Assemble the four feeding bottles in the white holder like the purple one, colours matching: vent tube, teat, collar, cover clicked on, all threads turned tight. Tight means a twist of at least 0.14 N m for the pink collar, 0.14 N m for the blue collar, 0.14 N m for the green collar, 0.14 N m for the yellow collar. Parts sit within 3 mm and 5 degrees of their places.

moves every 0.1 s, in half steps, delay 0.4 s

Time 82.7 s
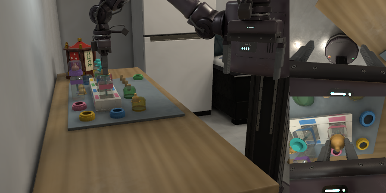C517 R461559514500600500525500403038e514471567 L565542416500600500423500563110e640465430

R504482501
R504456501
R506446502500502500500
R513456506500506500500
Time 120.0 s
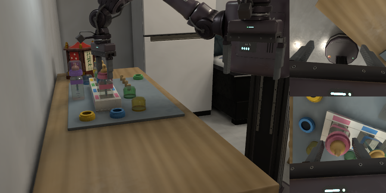C517 R461563514500600500424500565066e513472567 L565542416500600500423500563110e640465430

R503498502502392501500e495504497
R503498499501392503500e496502495
R503498499500394500500e496504495
R502498501500394500500
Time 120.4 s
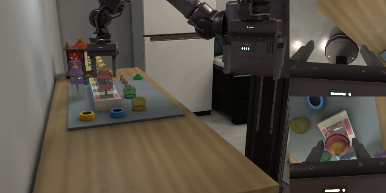C517 R461563514500600500402500479066e514471566 L565542416500600500423500563110e640465430

R502498501500392500500e499500494
R504496501499392502500e497502498
R504498501499394502500e499500494
R503498499502394501500e497502493
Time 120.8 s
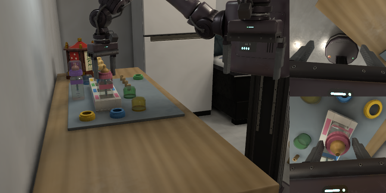C517 R461563514500600500440500420066e514471566 L565542416500600500423500563110e640465430

R503498499502392501500
R502498501500392500500e497500493
R503498502500394500500e496506499
R503500502500394500500e498504496
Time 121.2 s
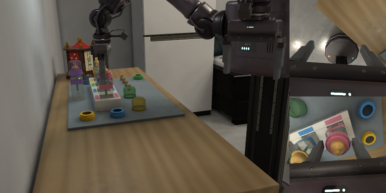C517 R461563514500600500517500402066e514471566 L565542416500600500423500563110e640465430

R504498501500392500500e496504495
R503496499500392500500e496502495
R503498499499394502500e497500493
R502498501499394502500e498502496
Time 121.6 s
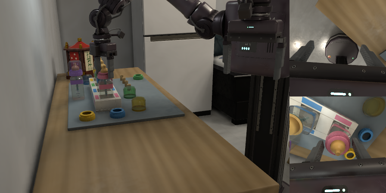C517 R461563514500600500589500454066e514471566 L565542416500600500423500563110e640465430

R503498502502392501500e499498490
R503498499502392501500
R503498499500394500500
R503496502500398500500
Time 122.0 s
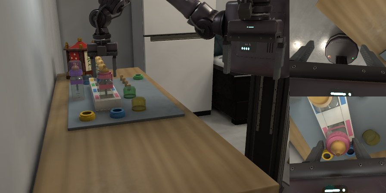C517 R461563514500600500597500524066e514471567 L565542416500600500423500563110e640465430

R503496502500430500500
R502496501500472500500
hold
hold
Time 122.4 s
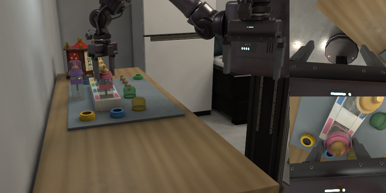C517 R461563514500600500550500587066e517467563 L565542416500600500423500563110e640465430

R503498499499502502485
hold
R504498501500500500500
hold
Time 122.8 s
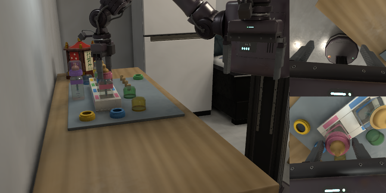C517 R461563514500600500529500596066e517466562 L565542416500600500423500563110e640465430

hold
R503498499500500500492
R503498499500502500500
R502498501500536500500
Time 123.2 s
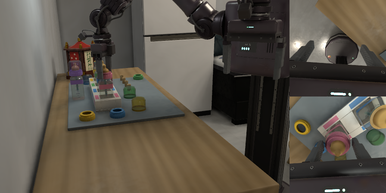C517 R461563514500600500530500595058e517466563 L565542416500600500423500563110e640465430

R502498501500580500504
R502498501500604500500
R502498501499608502500
R502498501499608502500
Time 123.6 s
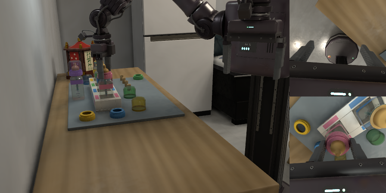C517 R461563514500600500534500594055e517467563 L565542416500600500423500563110e640465430

R502498501500608500500
R503498499500608500500
R503500499502608501500
R503498499499608502500
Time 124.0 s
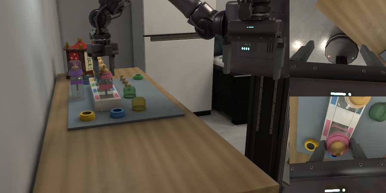C517 R461563514500600500594500535055e514471567 L565542416500600500423500563110e640465430

R502498501499608502500e491512503
R502498501500608500500e495504497
R502498501500608500500e497502493
R503498499501608503500e502496494
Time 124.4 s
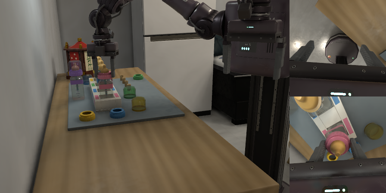C517 R461563514500600500589500455055e511476569 L565542416500600500423500563110e640465430

R503498499502608501500
R502498501500608500500e499500494
R502500501499608502500
R502498501499608502500e499498494
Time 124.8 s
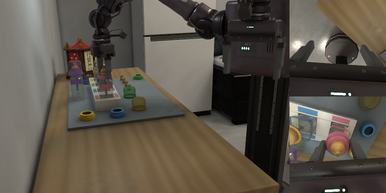C517 R461563514500600500537500407055e510476569 L565542416500600500423500563110e640465430

R502498501500608500500
R503498499500608500500e501496491
R503500499500608500500
R502498501499608502500e499498494
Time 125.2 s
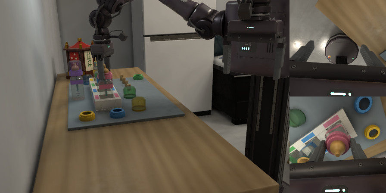C517 R461564514500600500448500415055e510477570 L565542416500600500423500563110e640465430

R502498501499608502500
R502498501499608502500e499500494
R502498501500608500500e502498494
R503498499500608500500e500498493
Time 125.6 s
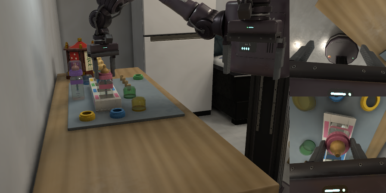C517 R461564514500600500402500480055e510477569 L565542416500600500423500563110e640465430

R503498499499608502500e498500496
R502498501499608502500e498500496
R502498501499608502500
R502498501500608500500
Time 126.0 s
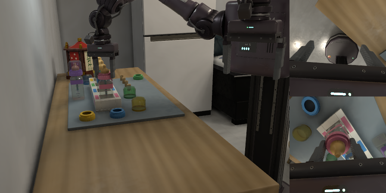C517 R461564514500600500413500549055e510477569 L565542416500600500423500563110e640465430

R502498501500606500500
R502498501500572500500
R503498502500528500500
hold
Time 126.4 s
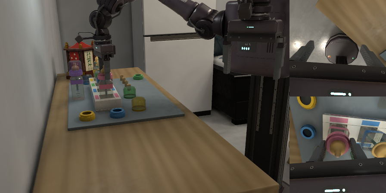C517 R461564514500600500487500599055e509479570 L565542416500600500423500563110e640465430

hold
hold
R503498499502500501511
hold
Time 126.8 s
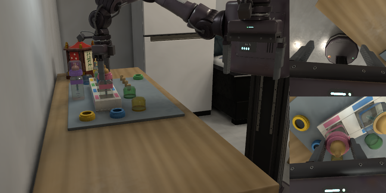C517 R461564514500600500519500598055e508481571 L565542416500600500423500563110e640465430

hold
hold
R503498502500498500500
R503498502499466502500e511478488
R504496501499426502500
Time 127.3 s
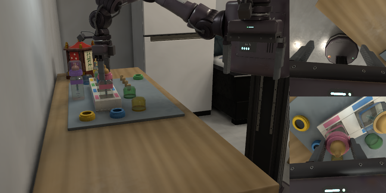C517 R461564514500600500519500598064e508480571 L565542416500600500423500563110e640465430

R504494501500406500500
R503498499500402500500
R500500500500402500500
R502498501502404501500
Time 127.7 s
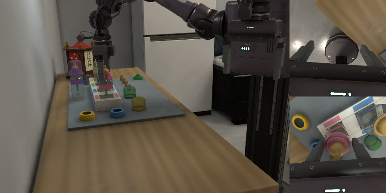C517 R461564514499600500501500600066e510477570 L565542416500600500423500563110e640465430

R503496502502434501500
R504496501500474500500
hold
hold
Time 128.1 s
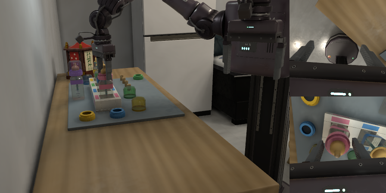C517 R461564514500600500427500568066e513473567 L565542416500600500423500563110e640465430

R502498501499500502485
hold
R504498501
hold
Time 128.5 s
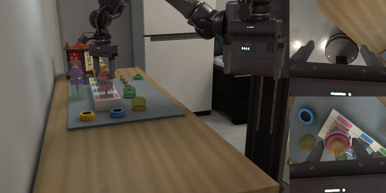C517 R461564514500600500419500559066e513472567 L565542416500600500423500563110e640465430

hold
R502498501500502500493
R502498501500510500500
R503498499500532500500
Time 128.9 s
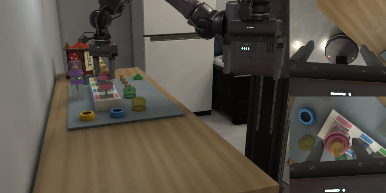C517 R461564514499600500419500559058e513472567 L565542416500600500423500563110e640465430

R503498499500552500500
R502498501500560500500
R502498501498560499500
R502498501498560499500
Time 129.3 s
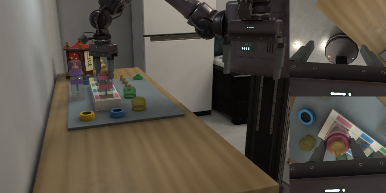C517 R461564514500600500423500564055e513473567 L565542416500600500423500563110e640465430

R502498501500556500500
R503498502500548500500
R503498502500538500500
R503498502500526500500
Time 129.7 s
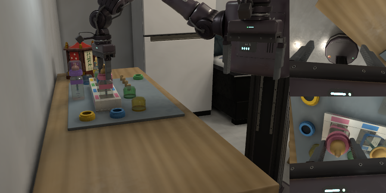C517 R461564513500600500462500592056e511476569 L565542416500600500423500563110e640465430

R503498502500518500500
hold
R502498501
hold
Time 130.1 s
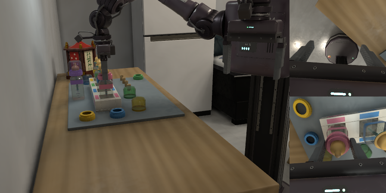C517 R461564514500600500486500599056e510477570 L565542416500600500423500563110e640465430

hold
R502498501500502500511
hold
hold
hold
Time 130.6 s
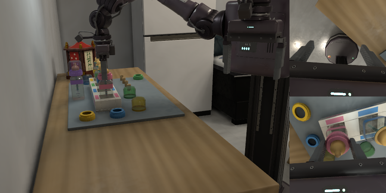C517 R461564514500600500491500600055e510478570 L565542416500600500423500563110e640465430

hold
hold
R506498499500488500500
R504498501499454502500
R503498499499440502500
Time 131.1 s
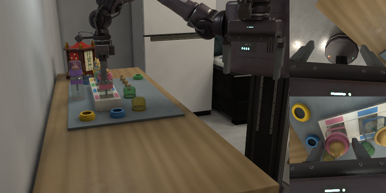C517 R461564514500600500492500600066e510478570 L565542416500600500423500563110e640465430

R503496502502464501500
hold
R503498499500500500500
hold
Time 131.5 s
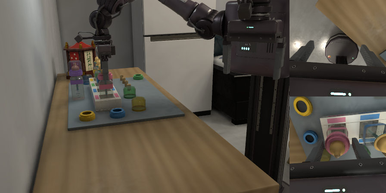C517 R461564514500600499465501594066e511476570 L565542416500600500423500563110e640465430

R502498501500500500484
R503498502
hold
hold
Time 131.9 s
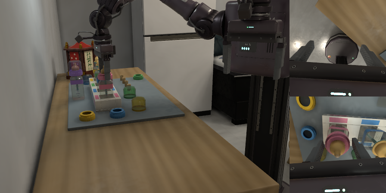C517 R461564514500600500461500592066e511476569 L565542416500600500423500563110e640465430

hold
hold
hold
R502498501500500500491
R502498501500508500500
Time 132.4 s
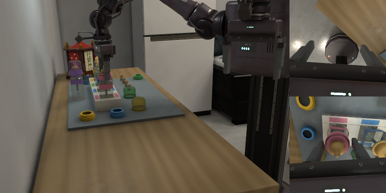C517 R461564514500600500461500592055e511476569 L565542416500600500423500563110e640465430

R503498499500528500500
R503498499500540500500
R502498501499536502500
R503498502499522502500
R503498502500512500500
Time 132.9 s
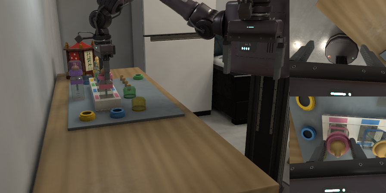C517 R461564514500600500468500595056e510476569 L565542416500600500423500563110e640465430

hold
hold
R502498501500502500518
hold
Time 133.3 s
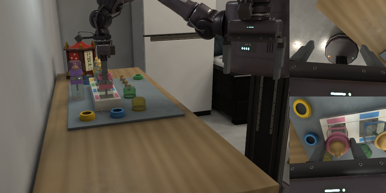C517 R461564514499600500483500599055e510477570 L565542416500600500423500563110e640465430

hold
hold
hold
hold
R504486501
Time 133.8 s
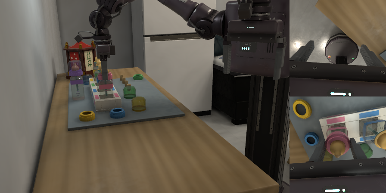C517 R461564514500600500484500599073e510477570 L565542416500600500423500563110e640465430

R504462501
R504442498500496500500
R506440494500486500500
R509450489500470500500
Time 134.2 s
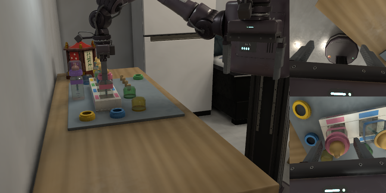C517 R461562514500600500484500599073e510477570 L565542416500600500423500563110e640465430

R512460482500446500500
R514470476500428500500
R517480471500416500500
R518492469502412501500
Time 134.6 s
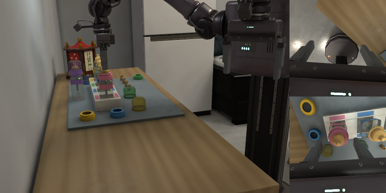C517 R462551512500600500473500596073e514472568 L565542416500600500423500563110e640465430

R518504469499410502500
R518518469499410502500e494502479
R517536471500410500500e480518484
R516552470500410500500e470530484
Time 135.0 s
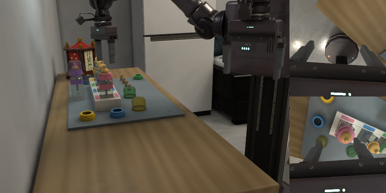C517 R465547506500600500422500563073e517466562 L565542416500600500423500563110e640465430

R517562468500412500500e467538485
R518568469499412502500e470536480
R518572469499410502500e471534478
R518570469499412502500e472536474
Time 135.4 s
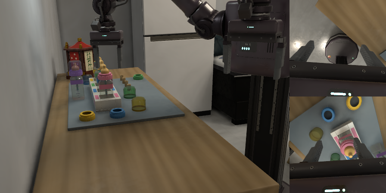C517 R468555499500600500400500499073e514469559 L565542416500600500423500563110e640465430

R517568471500418500500e475534469
R514562476500430500500
R511550483499450502500
R508536491499472502500
